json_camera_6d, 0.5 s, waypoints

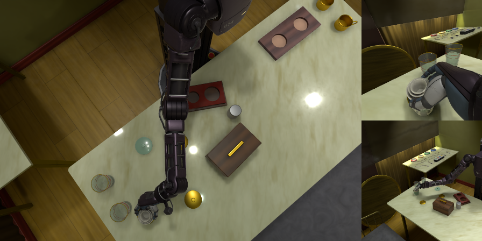R -132 358 908, -11 85 51, -98 -17 8, 36, tips 12 6 105, 13 72 105, 5 38 53, -8 36 47, -18 35 43. Base. Camera 1043, -1 -19 -98
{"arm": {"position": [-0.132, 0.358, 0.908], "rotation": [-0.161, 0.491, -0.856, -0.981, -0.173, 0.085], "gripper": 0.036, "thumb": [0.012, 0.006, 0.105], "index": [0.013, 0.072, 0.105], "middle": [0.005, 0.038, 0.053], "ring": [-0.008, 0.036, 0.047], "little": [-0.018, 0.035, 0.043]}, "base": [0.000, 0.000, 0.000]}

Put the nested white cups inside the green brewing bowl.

{"arm": {"position": [-0.131, 0.361, 0.924], "rotation": [-0.160, 0.492, -0.856, -0.981, -0.172, 0.085], "gripper": 0.038, "thumb": [0.012, 0.004, 0.105], "index": [0.013, 0.075, 0.105], "middle": [0.005, 0.038, 0.053], "ring": [-0.008, 0.035, 0.047], "little": [-0.018, 0.035, 0.043]}, "base": [0.000, 0.000, 0.000]}
